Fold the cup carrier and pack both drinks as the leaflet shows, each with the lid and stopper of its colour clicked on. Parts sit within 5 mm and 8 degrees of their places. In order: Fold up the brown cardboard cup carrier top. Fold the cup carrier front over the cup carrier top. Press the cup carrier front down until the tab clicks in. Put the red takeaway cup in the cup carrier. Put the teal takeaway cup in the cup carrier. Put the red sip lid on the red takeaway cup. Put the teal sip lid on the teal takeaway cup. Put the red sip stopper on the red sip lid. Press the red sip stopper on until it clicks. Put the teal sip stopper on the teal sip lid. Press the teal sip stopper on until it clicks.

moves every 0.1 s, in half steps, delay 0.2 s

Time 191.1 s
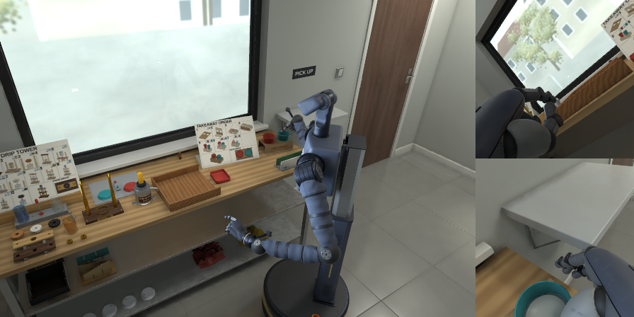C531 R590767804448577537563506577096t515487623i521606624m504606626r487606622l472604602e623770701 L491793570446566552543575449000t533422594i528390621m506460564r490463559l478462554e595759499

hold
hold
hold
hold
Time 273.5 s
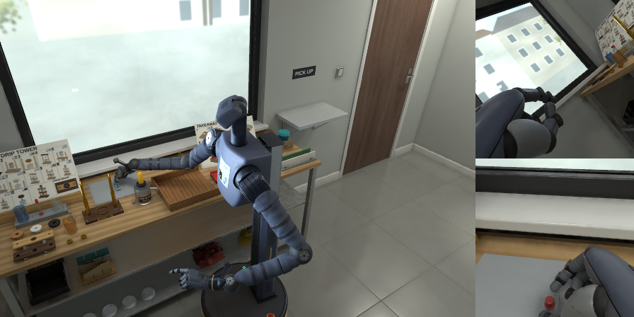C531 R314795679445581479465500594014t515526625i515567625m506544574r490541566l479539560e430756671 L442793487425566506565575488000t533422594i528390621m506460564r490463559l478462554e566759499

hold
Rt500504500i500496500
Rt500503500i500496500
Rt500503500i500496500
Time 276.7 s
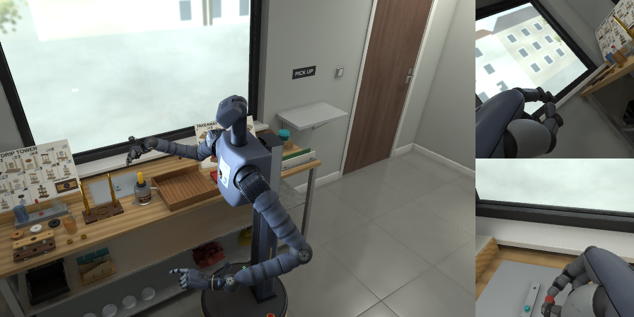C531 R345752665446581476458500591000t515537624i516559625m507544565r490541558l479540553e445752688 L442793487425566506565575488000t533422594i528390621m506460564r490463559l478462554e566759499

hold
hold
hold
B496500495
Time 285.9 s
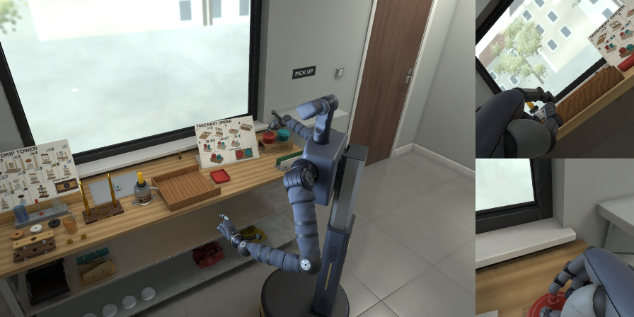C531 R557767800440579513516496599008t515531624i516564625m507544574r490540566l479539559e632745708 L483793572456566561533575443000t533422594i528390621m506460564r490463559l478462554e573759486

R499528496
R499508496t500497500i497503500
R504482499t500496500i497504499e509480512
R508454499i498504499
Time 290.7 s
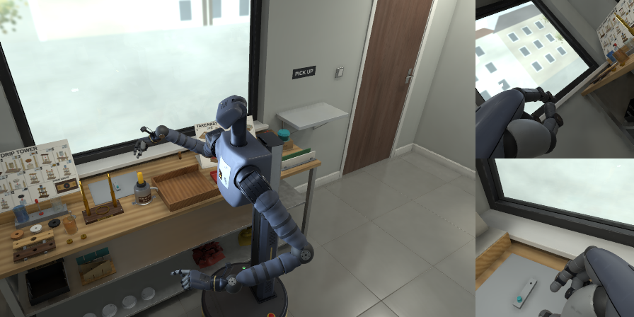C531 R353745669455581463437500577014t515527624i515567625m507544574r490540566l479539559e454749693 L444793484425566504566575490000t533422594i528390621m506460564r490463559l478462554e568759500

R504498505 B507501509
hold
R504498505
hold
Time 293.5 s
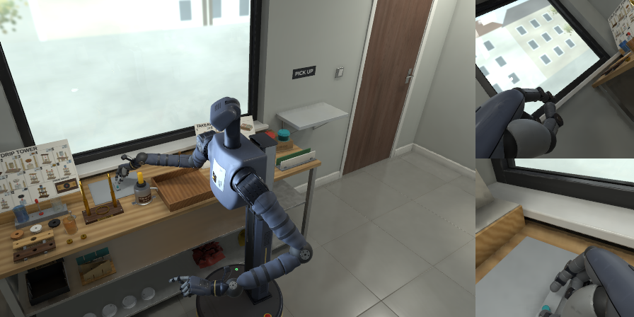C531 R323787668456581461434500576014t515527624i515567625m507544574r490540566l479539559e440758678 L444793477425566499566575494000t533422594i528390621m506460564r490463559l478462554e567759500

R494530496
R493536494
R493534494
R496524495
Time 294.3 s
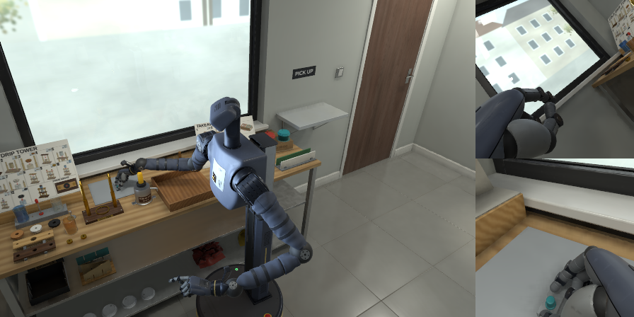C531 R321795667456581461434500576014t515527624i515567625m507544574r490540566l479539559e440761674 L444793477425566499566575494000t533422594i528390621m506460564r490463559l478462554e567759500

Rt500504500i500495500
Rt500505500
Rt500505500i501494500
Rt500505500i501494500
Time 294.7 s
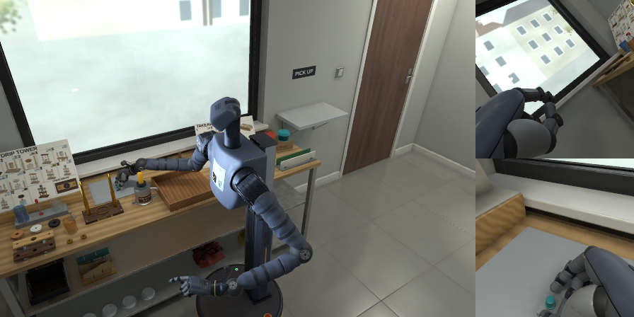C531 R321795667456581461434500576013t515527624i515566625m507544574r490540566l479539559e440761674 L444793477425566499566575494000t533422594i528390621m506460564r490463559l478462554e567759500

Rt500504500i501495500
Rt500504500i500494500
Rt500505500i500494500
Rt500503499i500497499
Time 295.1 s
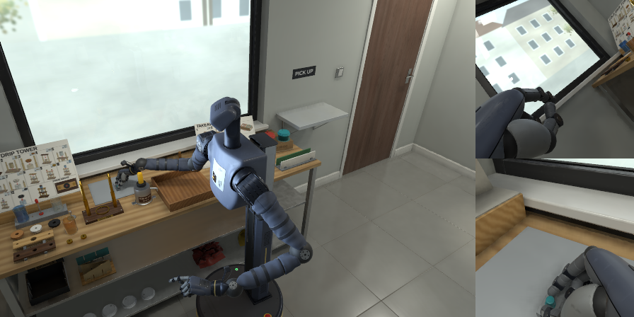C531 R321795667456581461435500576003t515534625i516559626m507544574r490540566l479539559e440761674 L444793477425566499566575494000t533422594i528390621m506460564r490463559l478462554e567759500

Rt500507497i501494497m500500497r500501498l500501498
Rt501507497i501494497r500500497l501500497
Rt501509498i502491498m500500497l501500497
Rm500500497r500500497l501500498
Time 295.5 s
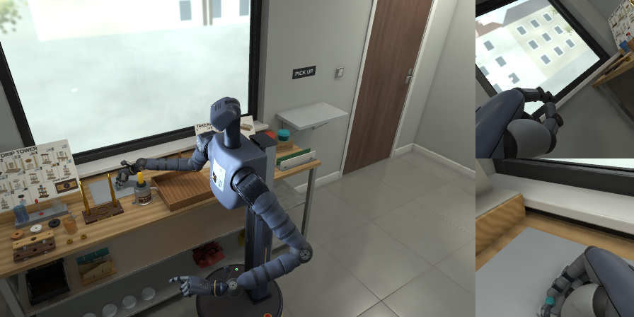C531 R321795667456581461435500576001t515535624i516557626m507544573r490540566l479539559e440761674 L444793477425566499566575494000t533422594i528390621m506460564r490463559l478462554e567759500

Rm500500497r500500497l500500498
hold
Rm500500497r500501497l500501498
R500498500
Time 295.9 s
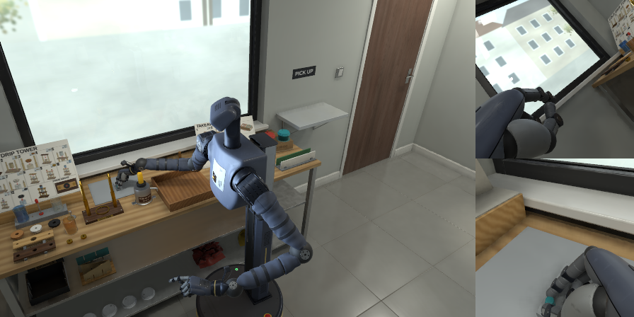C531 R321795667456581461435500576000t515535625i517557626m507544569r490540562l479539556e440761674 L444793477425566499566575494000t533422594i528390621m506460564r490463559l478462554e567759500

R500490500
R500482500
R500480500m500500499r499501499l500501499e499490509
R500484500e499492509
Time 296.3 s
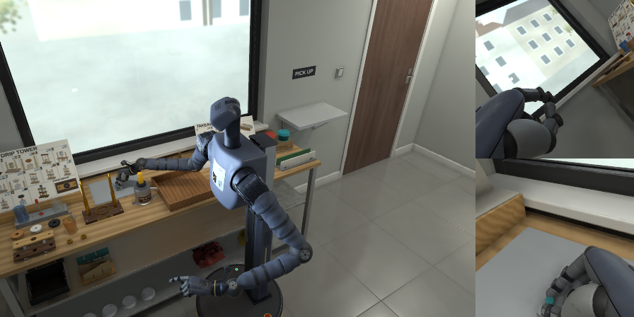C531 R321794667456581461435500576000t515535625i517557626m507544566r490541559l479540554e440761674 L444793477425566499566575494000t533422594i528390621m506460564r490463559l478462554e567759500

R500492500e500496504
hold
hold
hold
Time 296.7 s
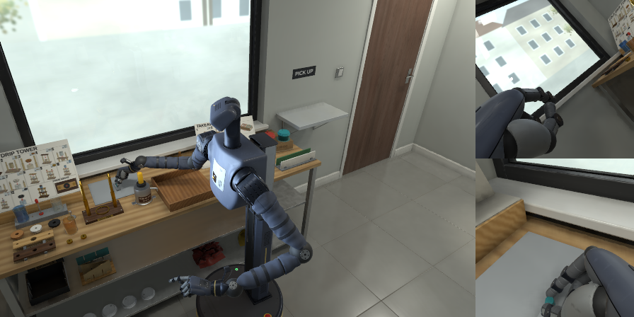C531 R321791667456581461435500576000t515535625i517557626m507544565r490542558l478541553e439760676 L444793477425566499566575494000t533422594i528390621m506460564r490463559l478462554e567759500

R500494500
R502484499
R510468498500502500500
R523452498500504500500
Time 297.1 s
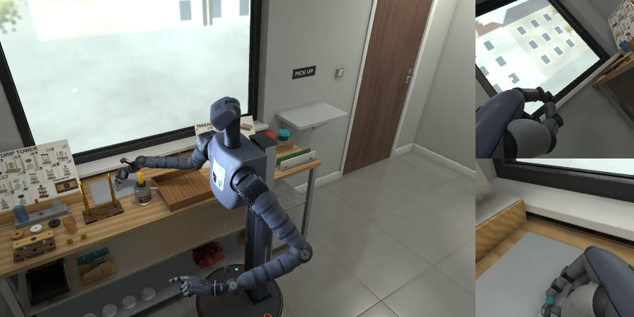C531 R321791667456581461435500576000t515535625i517557626m507544565r490542558l478541553e439759676 L444793477425566499566575494000t533422594i528390621m506460564r490463559l478462554e567759500

R540434493500506500500t502508498
R555420492500508500500
R563414491500508500500e531492520
R567412490500508500500e527490520
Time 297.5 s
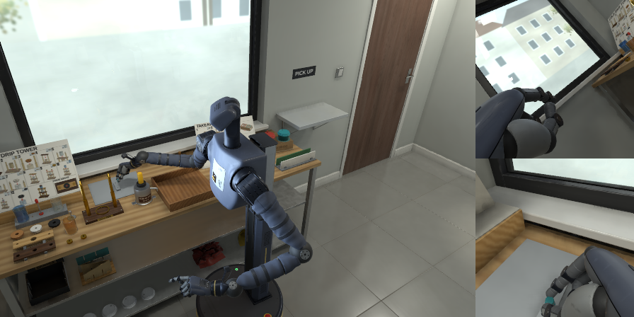C531 R326781666454581463437500578000t515535625i517557626m507544565r490542558l478541553e442759678 L444793477425566499566575494000t533422594i528390621m506460564r490463559l478462554e567759500

R566414488500510500500e519490516
R562418489499510498500
R550432492499506498500
R537452495501504497500
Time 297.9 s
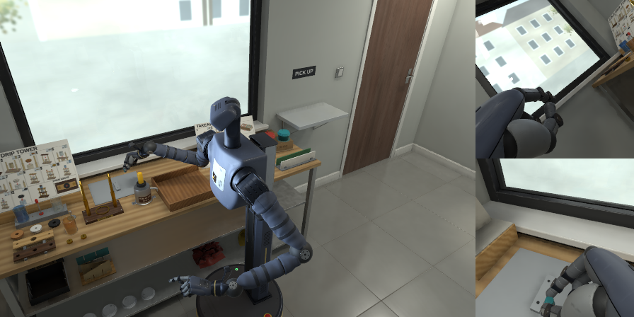C531 R340762664451581466443500582000t515535625i517557626m507544565r490542558l478541553e449757682 L444793477425566499566575494000t533422594i528390621m506460564r490463559l478462554e567759500

R518476497
R504492500500500500500
hold
hold
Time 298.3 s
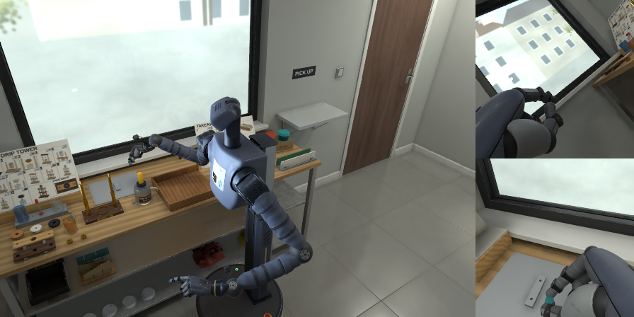C531 R349751663451581469446500584000t515535625i517557626m507544565r490542558l478541553e449756683 L444793477425566499566575494000t533422594i528390621m506460564r490463559l478462554e567759500

hold
B496500495
B490500486
R503498501 B482500476
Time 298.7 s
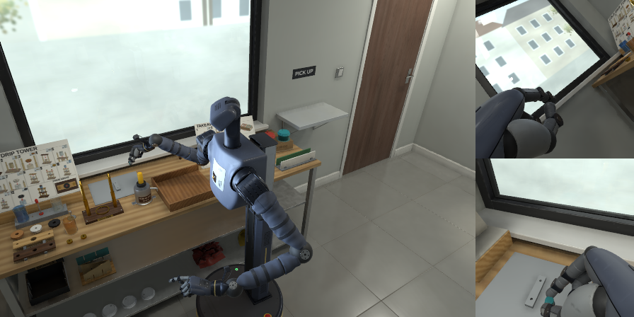C531 R349751663451581468446500584000t515535625i517557626m507544565r490542558l478541553e449756683 L444793477425566499566575494000t533422594i528390621m506460564r490463559l478462554e567759500

R506498504 B475501467
L503498503 B468501458
R505498502 L501498502 B462502450
R503498501 B457502443
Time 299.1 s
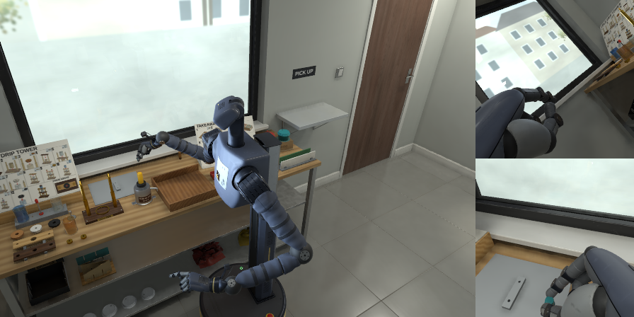C531 R361751677449581472452500588000t515535625i517557626m507544565r490542558l478541553e463756690 L443793485425566505566575489000t533422594i528390621m506460564r490463559l478462554e567759499

B452503436
R504498500 B448503431
L503498501 B445504426
R504498500 B443504423
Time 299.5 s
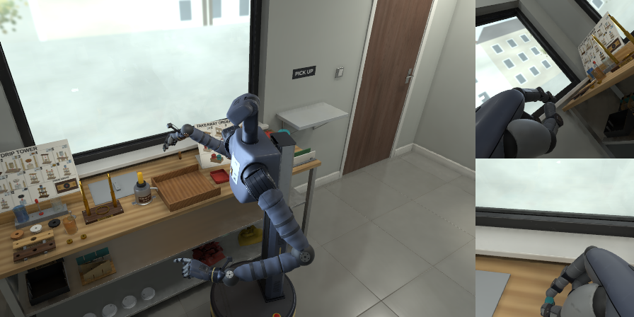C531 R396751708445581481467500595000t515535625i517557626m507544565r490542558l478541553e499756703 L443793505427566517563575478000t533422594i528390621m506460564r490463559l478462554e569759497

R502498499500502500500 L500500500 B441504421
Rt503508498 B441504421
B442505421
B443505423
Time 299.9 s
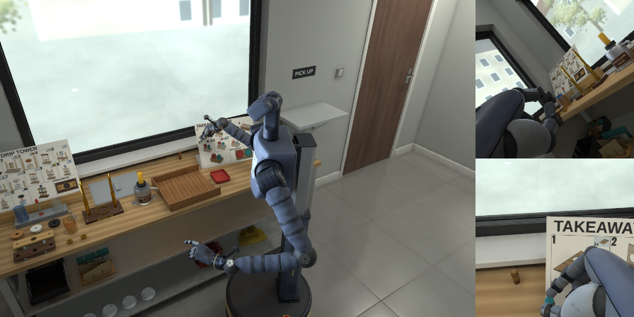C531 R452751739442581494491500600000t515535625i517557626m507544565r490542558l478541553e550756710 L450793530433566534556575464000t533422594i528390621m506460564r490463559l478462554e570759493

B445504428
B449504433
B453503437
Rt500508498 B458503445
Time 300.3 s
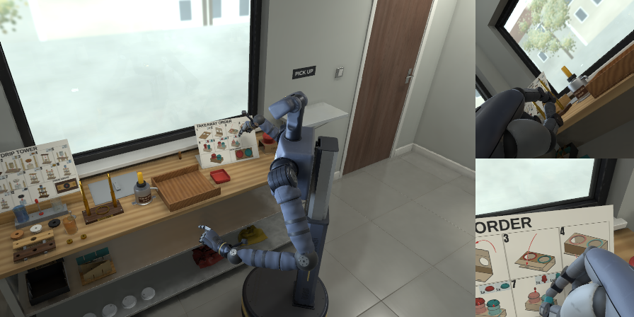C531 R513751756442581508515500599000t517535625i517557626m507544565r490542558l478541553e602756705 L463793554443566549546575452000t533422594i528390621m506460564r490463559l478462554e570759490

R496500500 L497502499 B464502452
B470502460
R494502500 L497502497 B477502470
B484501480
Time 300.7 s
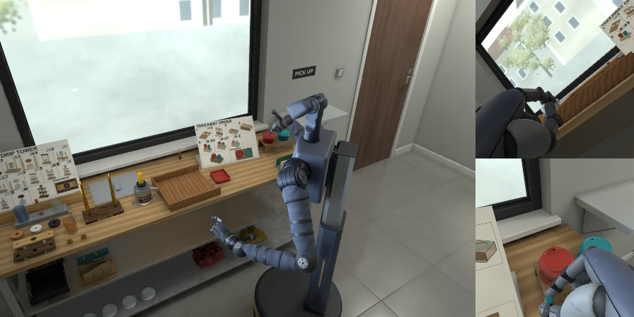C531 R561751759444581519532500595000t517535625i517557626m507544565r490542558l478541553e639756693 L476793569452566558536575445000t533422594i528390621m506460564r490463559l478462554e570759487

L497502499 B491501489
R494500500 L497502499
hold
hold
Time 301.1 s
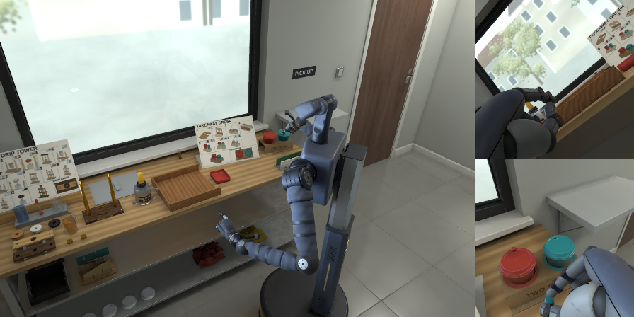C531 R580751758446581522538500592000t517535625i517557626m507544565r490542558l478541553e653756687 L482793573456566561533575442000t533422594i528390621m506460564r490463559l478462554e571759486

hold
R502500499500498500500
hold
hold
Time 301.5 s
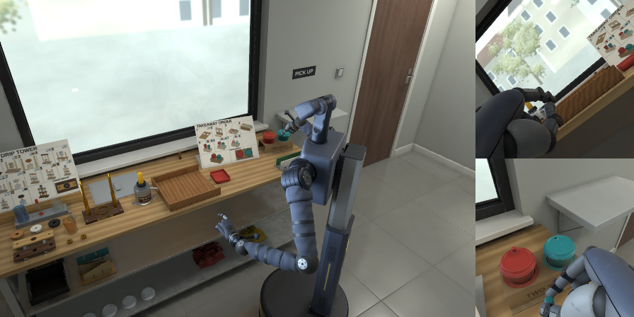C531 R579751758446581522538500592000t517535625i517557626m507544565r490542558l478541553e653756687 L481793574456566561533575442000t533422594i528390621m506460564r490463559l478462554e570759486

hold
hold
hold
R502504516 B500500500
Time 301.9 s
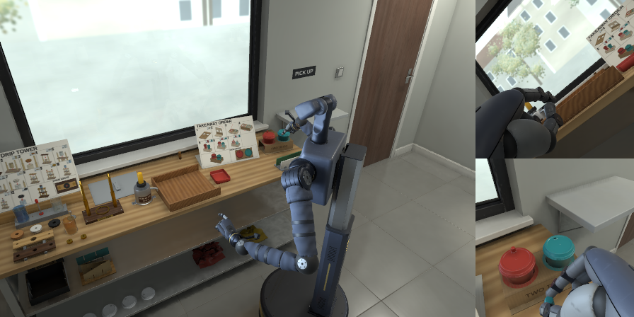C531 R579751758446581522538500593000t517535625i517557626m507544565r490542558l478541553e653756687 L481793574457566561532575442000t533422594i528390621m506460564r490463559l478462554e570759486

R503508537
R507514564500498500500
R509520586t499508498i500491497
R511522603500498500500e489476534
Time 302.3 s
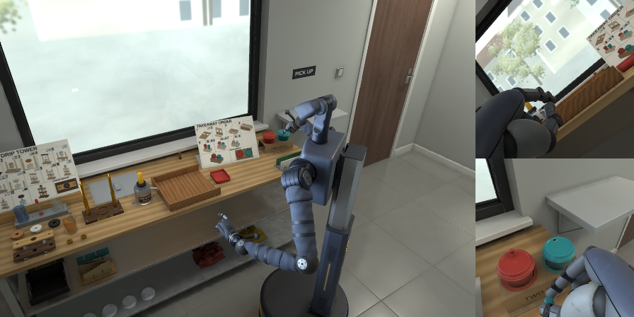C531 R580752762446581522538500593000t517535625i517557626m507544565r490542558l478541553e653756688 L481793574457566561532575442000t533422594i528390621m506460564r490463559l478462554e570759486

R513524608500496500500e488470541
R513524608e482468543
R511524609503498501500
R510522607503498501500
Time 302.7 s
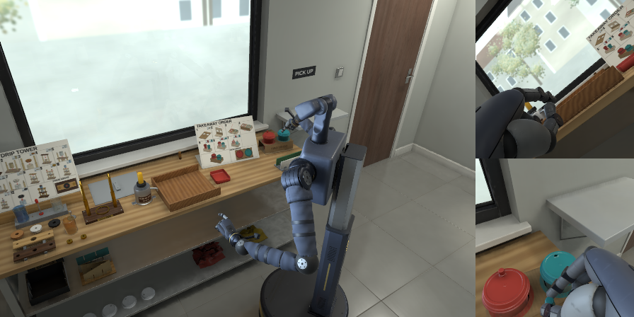C531 R582757783445581520535501594000t515535625i516557626m507544565r490542558l478541553e650751695 L481793574457566561532575442000t533422594i528390621m506460564r490463559l478462554e570759486

R513522602
R510516584502500499500
R508512561
R506506532
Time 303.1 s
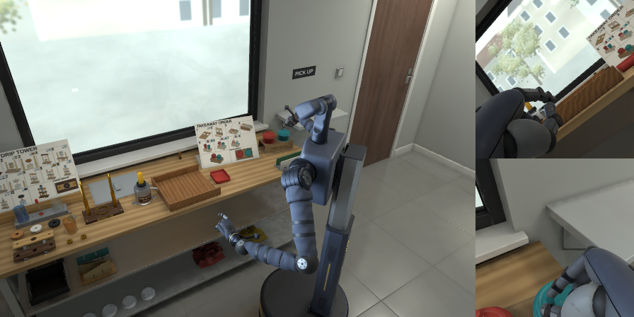C531 R584762806444581519533501594000t515535625i516557626m507544565r490542558l478541553e643743705 L481793574457566561532575442000t533422594i528390621m506460564r490463559l478462554e570759486

hold
hold
hold
R498500501
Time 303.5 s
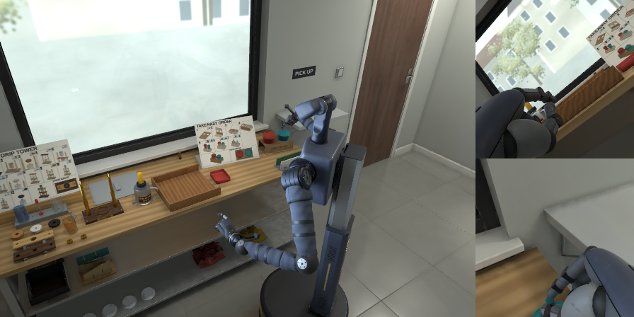C531 R586764814445581519533500594000t515535625i516557626m507544565r490542558l478541553e639740709 L481793574457566561532575442000t533422594i528390621m506460564r490463559l478462554e570759486

hold
R500504500
R502510499
R504512499
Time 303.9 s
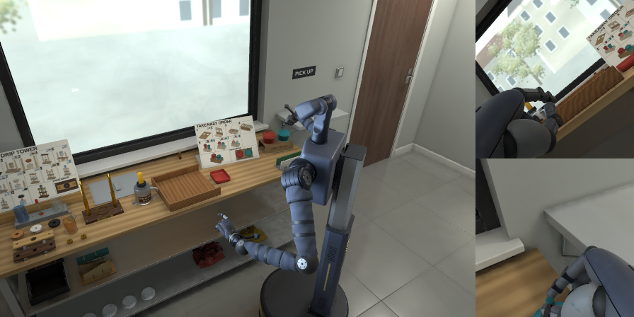C531 R585764814445581520533500594000t515535625i516557626m507544565r490542558l478541553e639740709 L481793574457566561532575442000t533422594i528390621m506460564r490463559l478462554e570759486

R502508499
R500506500
R499508498
R499510498
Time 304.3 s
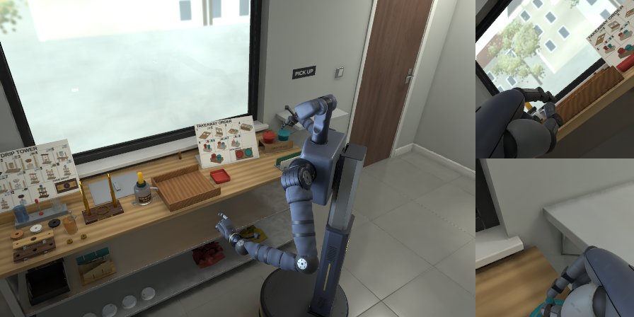C531 R586766814445581520533500594000t515535625i516557626m507544565r490542558l478541553e639740709 L481793574457566561532575442000t533422594i528390621m506460564r490463559l478462554e570759486

R500510500
R501508502
hold
hold
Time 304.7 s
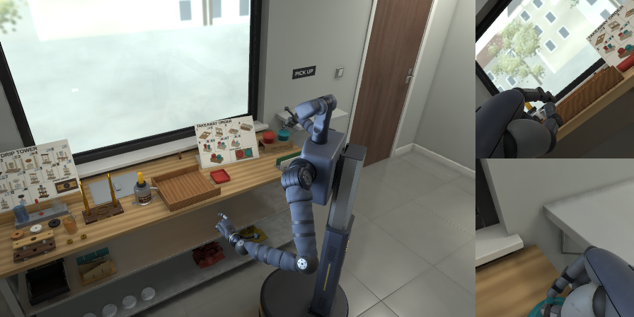C531 R586768814445581520533500594000t515535625i516557626m507544565r490542558l478541553e638741708 L481793574457566561532575442000t533422594i528390621m506460564r490463559l478462554e570759486

hold
Rt501504499i501496499
Rt500501500i500499500
Rt500498500i500502500
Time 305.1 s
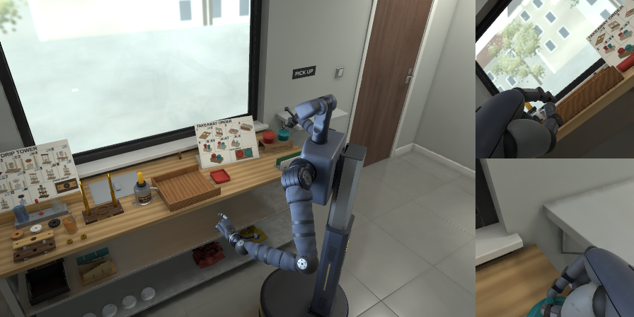C531 R586768814445581520533500594000t515535625i516557626m507544565r490542558l478541553e638741708 L481793574457566561532575442000t533422594i528390621m506460564r490463559l478462554e570759486

Rt500497500i500503500
Rt500496500i499504500
Rt500494499i499507499m500500502r500500502l500500501
Rt500497499i499505499m500498504l500500503
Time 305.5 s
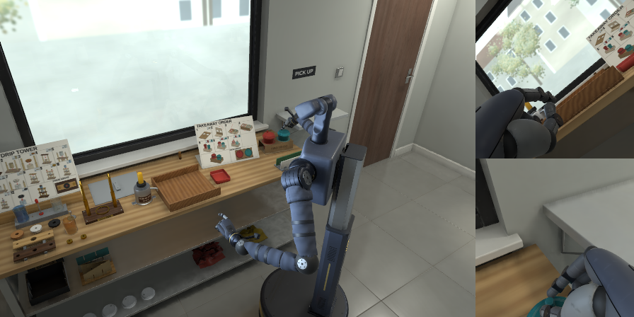C531 R586768814445581520533500594003t515533625i516558626m507544565r490542558l478541553e638741708 L481793574457566561532575442000t533422594i528390621m506460564r490463559l478462554e570759486

Rt500500499i500503499m500498504l501498505
Rm500498504r500500502
Ri500499500m500500502r500500502l500500502
Rm500500502r500500502l500500502
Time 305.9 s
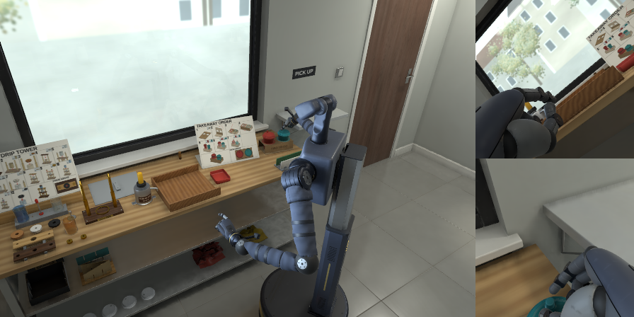C531 R586768814445581520533500594009t515529624i515564625m507542569r490541560l478541556e638741708 L481793574457566561532575442000t533422594i528390621m506460564r490463559l478462554e570759486

R499498498m499501502r500500502
R499492498r500500502l501499502
R499484498r500500502
R496482491m500501502
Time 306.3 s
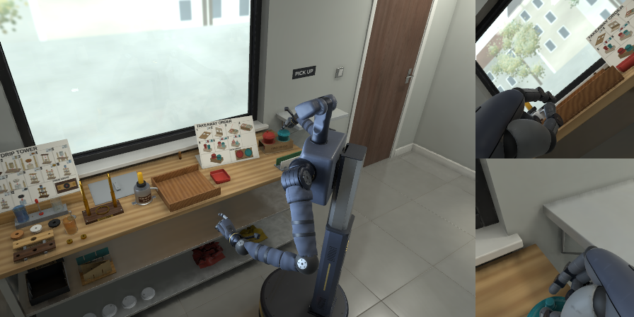C531 R586768814445581520533500594008t515530624i515564625m507542572r490541563l478540559e638741708 L481793574457566561532575442000t533422594i528390621m506460564r490463559l478462554e570759486

R493490481r500499501
R493500481r500499501
R494504489
R497512497
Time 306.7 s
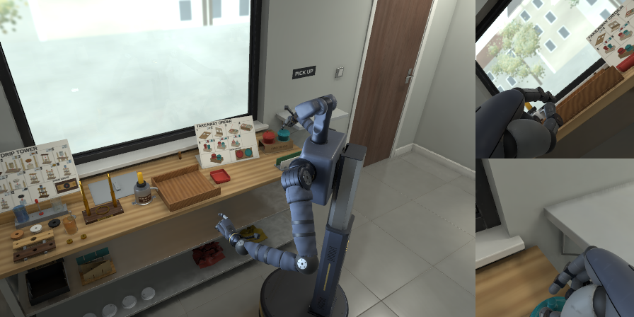C531 R585765812445581520534500594008t515530624i515563625m506543574r490541565l479539560e640742708 L481793574457566561532575442000t533422594i528390621m506460564r490463559l478462554e570759486

R499520498r500500501
R501528497
R499538498e501504497
R500544500e501504497
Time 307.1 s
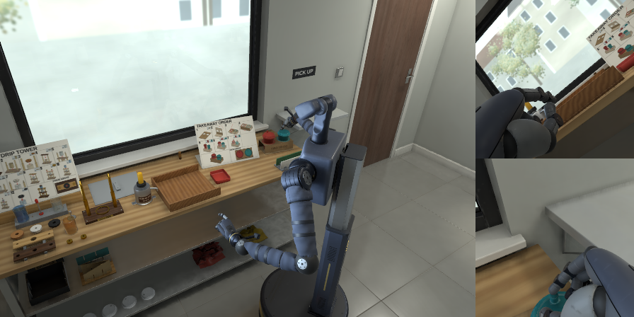C531 R584766811444581521534499594008t515530624i516563625m506543574r490540566l479539560e640743707 L481793574457566561532575442000t533422594i528390621m506460564r490463559l478462554e570759486

R499546498e497508497
R499542498i498500500e494510496
hold
hold
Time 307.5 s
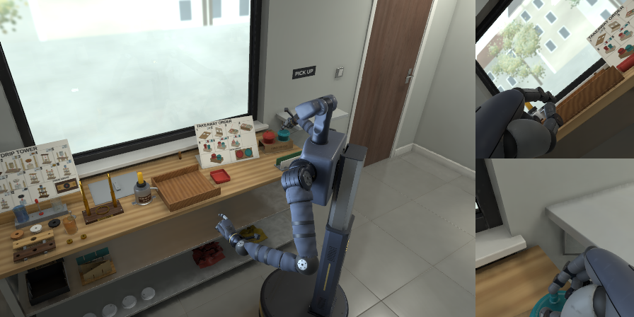C531 R584767811444580522533497594008t515530624i517563625m506543574r490540566l479539560e640743707 L481793573457566561532575442000t533422594i528390621m506460564r490463559l478462554e570759486

R499524498i497500500
R501504497t500496500i497504500
R505476496i497505500
R511450496t500497500
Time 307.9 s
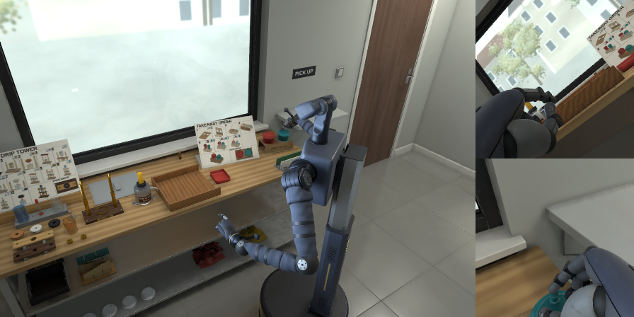C531 R584767811444580522533497594009t515530624i516564625m506543574r490540566l479539560e640743707 L481793573457566561532575442000t533422594i528390621m506460564r490463559l478462554e570759486

R513440495i499502500
R511454494i500499500
R505478496
hold
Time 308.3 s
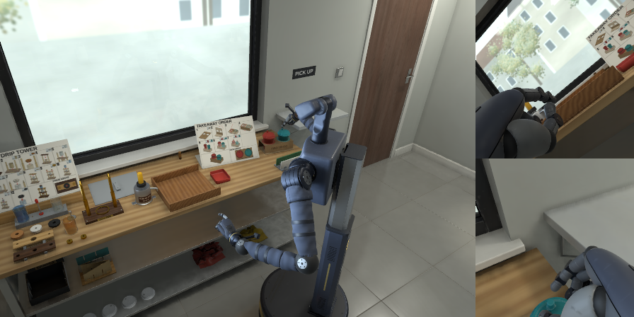C531 R586759810445581520534500594014t515526624i514568625m506543574r490540566l479539560e642740708 L481793574457566561532575442000t533422594i528390621m506460564r490463559l478462554e570759486

hold
R500500500
hold
hold
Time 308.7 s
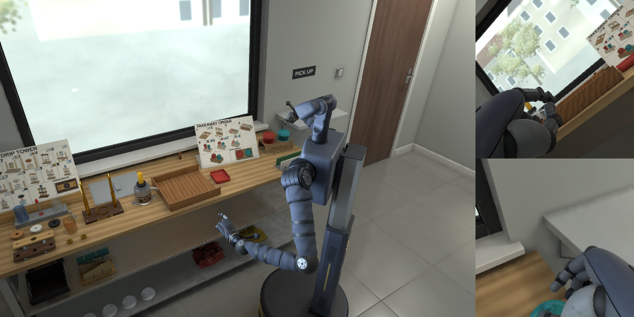C531 R587756810445581520533500594014t515526624i515567625m506543574r490540566l479539560e643739708 L481793574457566561532575442000t533422594i528390621m506460564r490463559l478462554e570759486

R505490502t500492500i500509500
R513478506t500483500i500517500
R531464510
R548458514500498500500
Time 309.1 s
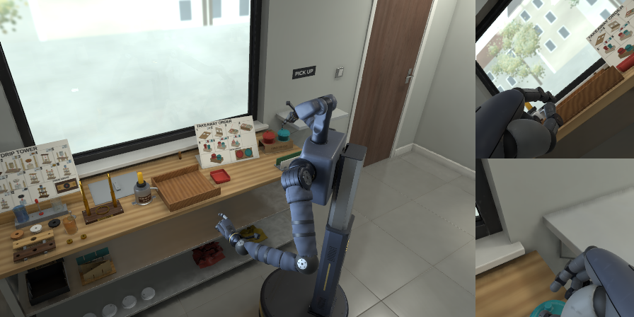C531 R587755810445581520533500594016t515525624i515569625m506543574r490540566l479539560e643738708 L481793574457566561532575442000t533422594i528390621m506460564r490463559l478462554e570759486

R548464514
R541476512
R524488508
hold
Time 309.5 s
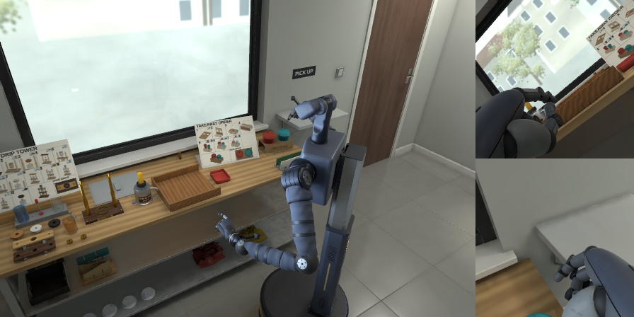C531 R596747812444581519533500595039t515510624i515584625m506543574r490540566l479539560e646734709 L481793574457566561532575442000t533422594i528390621m506460564r490463559l478462554e570759486

hold
hold
hold
hold
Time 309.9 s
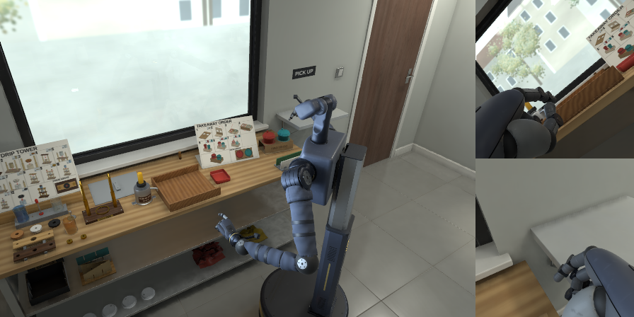C531 R599746813445581519533500595039t515509624i515584625m506543574r490540566l479539560e646733710 L481793574457566561532575442000t533422594i528390621m506460564r490463559l478462554e570759486

hold
hold
hold
hold
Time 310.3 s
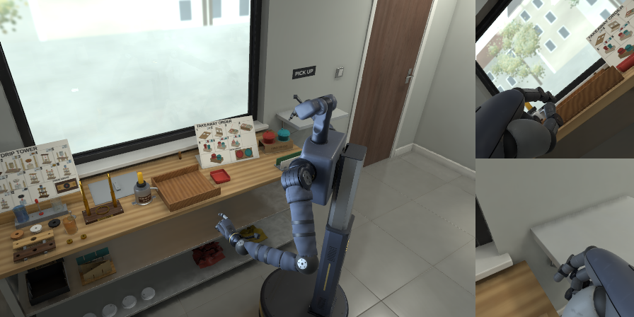C531 R599746813445581519533500595039t515509624i515584625m506543574r490540566l479539560e646733710 L481793574457566561532575442000t533422594i528390621m506460564r490463559l478462554e570759486

hold
hold
hold
hold
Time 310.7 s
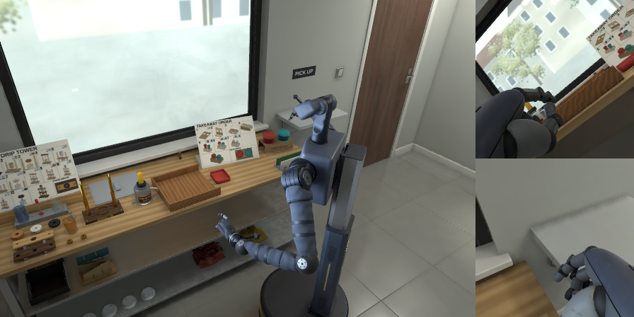C531 R599746813445581519533500595039t515509624i515584625m506543574r490540566l479539560e646734710 L481793574457566561532575442000t533422594i528390621m506460564r490463559l478462554e570759486

hold
hold
hold
